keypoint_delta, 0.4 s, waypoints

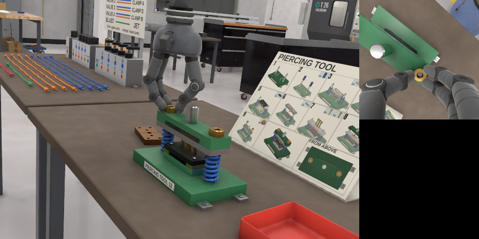R 4 209 902, 1 100 1, -91 0 41, 16, tips 0 -20 176, 15 18 177, -15 18 177. Base. Camera 360, 3 27 96, 99 -10 0

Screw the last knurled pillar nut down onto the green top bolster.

R499500499473500495524500505t500509497i500496499m500495498 B500500500
